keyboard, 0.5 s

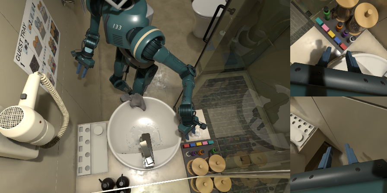R -370 929 580, -42 74 -53, -79 1 62, 35. L 284 959 212, 30 88 -36, -75 -2 -66, 41. Base. Camera 1912, 3 91 42, 100 -3 0

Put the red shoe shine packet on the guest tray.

L> d8 r16 w59 k4 e12 l3
